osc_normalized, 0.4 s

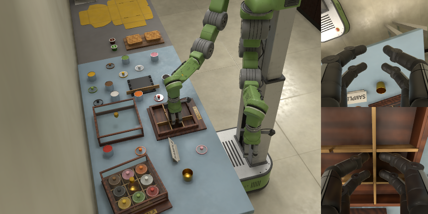R 451 161 34, 0 0 -100, -3 100 0, 16, tips 19 -16 146, 18 16 146, -18 16 146, -18 -16 146. L 220 562 175, 0 0 -100, 34 94 0, 27, tips 18 22 147, 18 -21 147, -18 -21 147, -18 21 147. Base. Camera 732 1426 1408, -12 -70 -70, -97 23 -7

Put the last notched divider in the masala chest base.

[0.003, 0.002, 0.057, 0.000, 0.000, 0.000, 0.75, 0.000, 0.000, 0.000, 0.000, 0.000, 0.000, 0.000, 0.000, 0.000, 0.000, 0.000, 0.000, 0.000, 0.000, 0.000, 0.000, 0.000, 0.000, 0.57, 0.000, 0.000, 0.000, 0.000, 0.000, 0.000, 0.000, 0.000, 0.000, 0.000, 0.000, 0.000, 0.000, 0.000, 0.000]
